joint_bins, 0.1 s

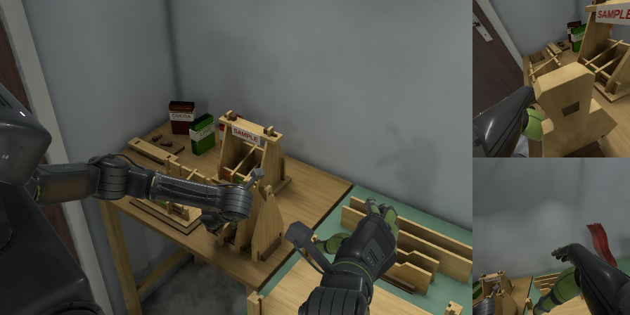R joints 24 58 1 129 -114 53 -117, 475 -210 445, 36 76 -55, 92 -18 35, 96, tips 15 -12 123, 21 106 124, 4 106 125, -13 107 122, -28 104 102. L joints 57 21 -77 67 29 -103 157, 564 245 60, 33 8 -94, 25 -97 1, 20, tips 15 -29 125, 24 -64 125, 7 -64 125, -10 -40 66, -21 -39 59. Torso joints 471. Base. Camera 5 -589 1027, 47 65 -60, 79 -61 -4

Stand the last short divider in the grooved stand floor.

128 128 128 128 128 128 128 255 128 128 128 128 128 128 128 128 128 128 128 128 128 128 128 128 128 128 126 128 129 128 53 128 128 128 128 128 128 128 128 128 128 128 128 128 128 128 128 128 128 128
